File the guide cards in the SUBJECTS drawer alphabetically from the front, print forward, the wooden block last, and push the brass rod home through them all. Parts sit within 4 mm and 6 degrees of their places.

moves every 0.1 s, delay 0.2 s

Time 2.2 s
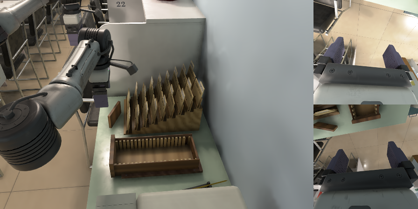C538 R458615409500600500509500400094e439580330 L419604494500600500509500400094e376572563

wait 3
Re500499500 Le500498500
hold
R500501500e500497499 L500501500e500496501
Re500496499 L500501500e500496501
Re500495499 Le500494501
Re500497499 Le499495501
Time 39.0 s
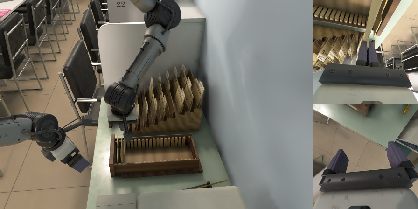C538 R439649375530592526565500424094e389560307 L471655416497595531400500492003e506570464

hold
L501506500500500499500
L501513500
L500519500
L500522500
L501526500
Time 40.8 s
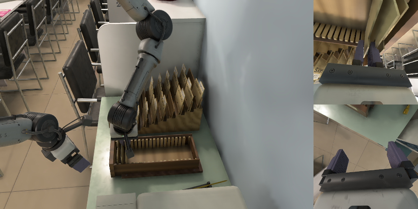C538 R439649375530592526565500424094e388560307 L472674416498595531400500492014e499577458

L501477503499500500500
L501472509498500500500
L501477522495499502500
L502488535493499504500
L502497545491499505500
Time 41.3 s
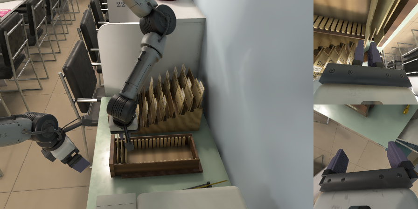C538 R439649375530592526565500424094e388560307 L472665417498596529400500492014e503573463

L502500547489499505500
L502501548488499505500
L502502548489499505500e502473541
L502504545490500505500
L501506539491500504500
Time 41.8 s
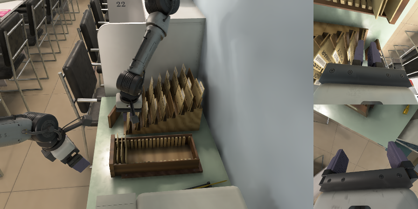C538 R439649375530592526565500424094e388560307 L474662439489599512401490491014e507562487

L500509527494499503500
L499510514497499502500
L499507504
L499502501499500500500
hold
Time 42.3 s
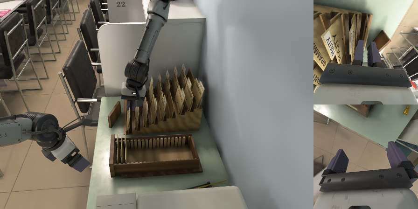C538 R439649375530592526565500424094e388560307 L474666456482598499402482492014e506554499

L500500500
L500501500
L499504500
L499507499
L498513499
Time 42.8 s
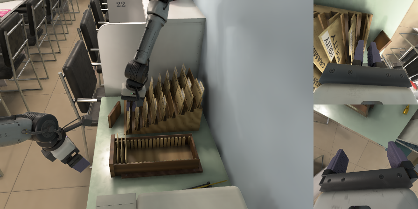C538 R439649375530592526565500424094e388560307 L474667457482598498402482492014e506555499

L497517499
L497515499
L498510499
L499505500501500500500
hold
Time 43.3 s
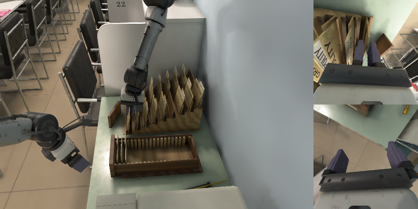C538 R439649375530592526565500424094e389560307 L473673456482598498402482492014e503559496

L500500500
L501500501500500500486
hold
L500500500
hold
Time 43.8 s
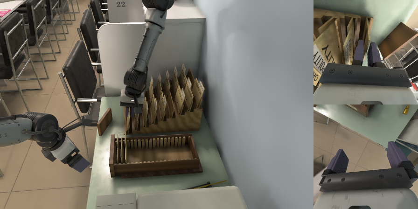C538 R439649375530592526565500424094e389560307 L473674456482598499402482492014e503560495

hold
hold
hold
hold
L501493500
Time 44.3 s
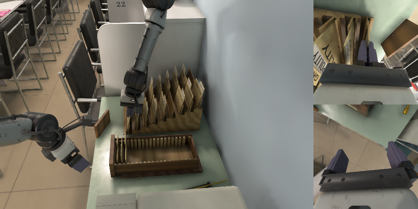C538 R439649375530592526565500424094e388560307 L473674456482598499402482492003e503560496

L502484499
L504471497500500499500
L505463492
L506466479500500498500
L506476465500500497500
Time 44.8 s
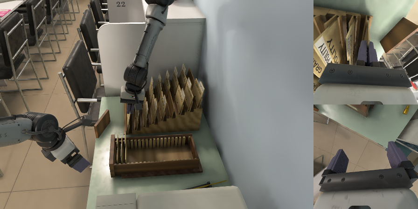C538 R439649375530592526565500424094e388560307 L473668456483598499402483492003e505556498

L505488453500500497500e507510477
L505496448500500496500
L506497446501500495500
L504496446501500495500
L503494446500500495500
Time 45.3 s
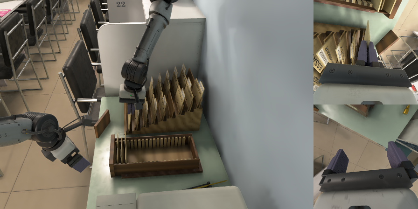C538 R439649375530592526565500424094e388560307 L476657437488599499401488492003e509556492

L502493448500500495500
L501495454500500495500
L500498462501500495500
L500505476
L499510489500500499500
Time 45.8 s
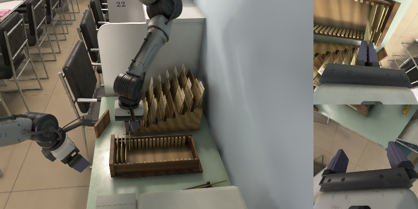C538 R439649375530592526565500424094e389560307 L477654409497600500400497492003e508566473

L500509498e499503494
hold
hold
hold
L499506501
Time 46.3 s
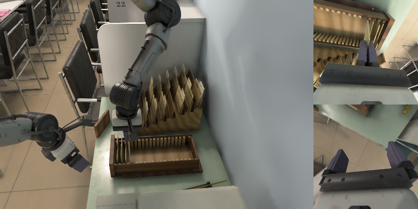C538 R439649375530592526565500424094e388560307 L477657403500600500400500492003e506569466

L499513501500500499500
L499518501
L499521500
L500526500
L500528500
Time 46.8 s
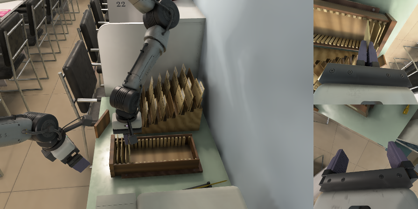C538 R439649375530592526565500424094e388560307 L476662403501600501400501492003e505571465

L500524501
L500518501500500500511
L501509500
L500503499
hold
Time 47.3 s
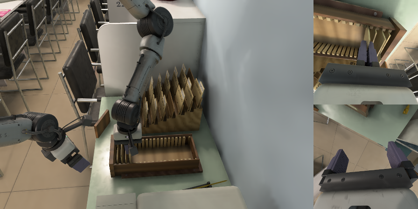C538 R439649375530592526565500424094e389560307 L477674403501600501400501492003e499577462

hold
hold
hold
hold
L500498500
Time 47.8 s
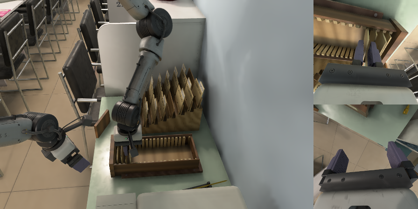C538 R439649375530592526565500424094e388560307 L477675403501600501400501492014e499577462

L500493500
L501485501
L502475505e513486510
L504468513501500501500
L508473527503500502500
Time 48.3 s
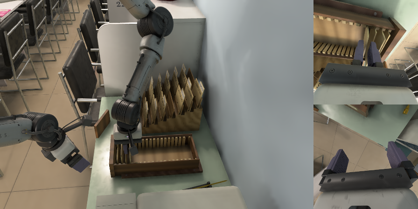C538 R439649375530592526565500424094e388560307 L476672403501600500400501492014e500576463

L512482541504500503500
L515489550504501503500
L516492553504501503500
L515493553504500503500
L515492552504500503500
